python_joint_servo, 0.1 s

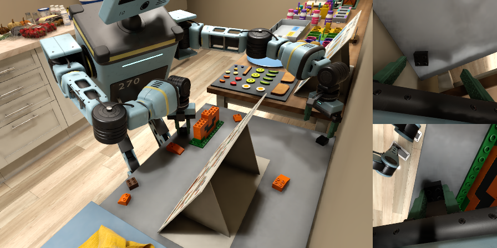R joints 110 2 -97 113 -105 88 -29, 314 62 21, 0 1 -100, 62 78 1, 31. L joints 120 36 -98 40 96 -83 -103, 668 436 60, 0 0 -100, -96 28 0, 110. Torso joints 331. Base. Camera 1032 -372 652, -69 43 -58, 58 81 -8
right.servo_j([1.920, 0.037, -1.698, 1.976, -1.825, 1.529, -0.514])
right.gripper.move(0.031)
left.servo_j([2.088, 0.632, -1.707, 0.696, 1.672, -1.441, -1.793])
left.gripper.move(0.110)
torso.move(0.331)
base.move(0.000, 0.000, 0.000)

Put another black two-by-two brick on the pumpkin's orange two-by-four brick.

right.servo_j([1.968, 0.036, -1.622, 1.999, -1.750, 1.585, -0.428])
right.gripper.move(0.000)
